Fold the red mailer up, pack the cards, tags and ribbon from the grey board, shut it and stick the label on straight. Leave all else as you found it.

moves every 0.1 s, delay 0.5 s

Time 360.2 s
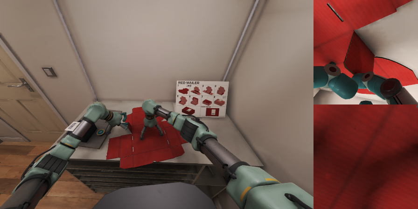C538 R488654370500600500522500402142t500418646i572542646m429542647e539589321 L447639374540585534412546489018t500486638i517491609m483491609e399606289

Rm503494502 L525533506498500511500t500508505
Ri495495503 L516532504498500507500t500509505
L509522502t500509505
Rm503494503 L501499499t500508504
Rt500501500 L496475496
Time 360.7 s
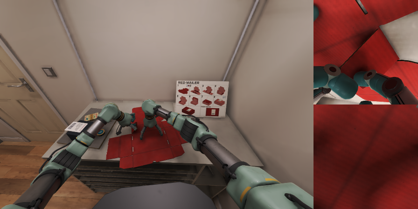C538 R488654370500600501522501402142t500418647i572542646m428541646e538589321 L460644376535588533409540489014t500492642i517491609m483491609e409607294

Rt500501499i495495502 L491454491499499500500t500510506
L486438486500497500500e475479504
L482444473499492499500t500499500
Rm504494502 L479462457497485498500t500495497
Ri495493503 L479480442495478496500t500494497
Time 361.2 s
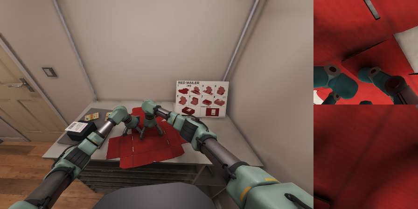C538 R488654371500600500522500402142t500417647i571541647m428541646e538589322 L465652378528591531406533488010t500499646i516491609m483491609e417609298

Rt500501501 L482492433494473495500
Rm504493503 L494499431494470494500t500498499e466505469
Rt500502501 L511504432493467494500t500499499e481507479
Rt500502501i494493503 L528508435493466493500e498508491
L539511439493465493500e510508502
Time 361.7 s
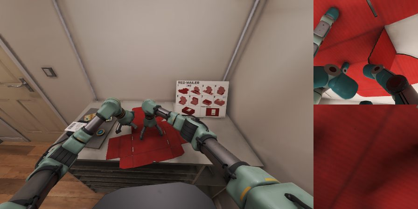C538 R488654370500600500522500402142t500417646i572542646m428541646e538589321 L458633368526591533408534478011t500503648i517491609m483491609e406603296

L544512441493464494500e519506511
L545512442493464494500e527503518
Rt500503502m505493503 L546513444493466494500e533502522
Ri493493504 L547517447494468494500e539505523
L547526455495475495500e544514515
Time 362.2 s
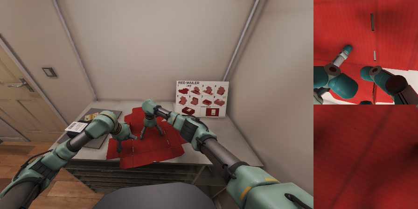C538 R488654370500600500522500402142t500417646i572541646m429541647e538589321 L460633342518592535429537440009t500500647i517491609m483491609e394605286

Rm505493502 L547537465497483497500e546527502
Rt500503501 L539542477498491498500e539535488
L526540487
L513530496
L504517503
